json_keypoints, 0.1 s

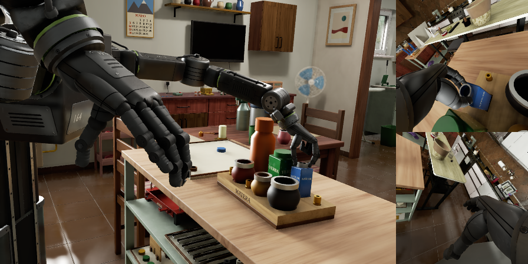R 355 -423 313, 2 1 -100, 98 -18 1, 81, tips 13 -17 100, 18 95 101, 3 95 102, -10 96 99, -24 93 82. L 660 257 132, -4 -18 -98, -100 9 2, 25, tips 14 -18 105, 20 -56 106, 5 -55 105, -9 -36 47, -18 -35 43. Base. Camera 458 -749 426, -11 97 -21, 99 12 4
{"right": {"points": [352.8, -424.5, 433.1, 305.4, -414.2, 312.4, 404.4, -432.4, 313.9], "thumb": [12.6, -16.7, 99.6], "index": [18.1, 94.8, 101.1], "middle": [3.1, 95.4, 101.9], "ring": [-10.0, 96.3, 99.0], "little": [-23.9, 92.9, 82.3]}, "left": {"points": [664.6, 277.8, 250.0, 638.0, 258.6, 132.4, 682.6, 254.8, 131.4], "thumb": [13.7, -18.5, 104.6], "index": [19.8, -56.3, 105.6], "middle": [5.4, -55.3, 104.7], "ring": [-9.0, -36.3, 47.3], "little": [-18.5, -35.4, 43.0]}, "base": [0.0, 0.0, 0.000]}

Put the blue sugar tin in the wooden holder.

{"right": {"thumb": [12.5, -16.9, 99.5], "index": [17.9, 95.2, 100.4], "middle": [3.2, 96.2, 102.0], "ring": [-9.9, 95.4, 98.9], "little": [-23.9, 93.0, 82.4]}, "left": {"points": [661.8, 266.2, 247.0, 644.0, 252.0, 128.3, 673.7, 249.5, 127.9], "thumb": [15.7, -38.6, 99.4], "index": [18.2, -44.5, 102.3], "middle": [5.1, -47.0, 101.6], "ring": [-9.2, -36.5, 47.2], "little": [-18.2, -35.4, 43.0]}, "base": [0.0, 0.1, 0.000]}
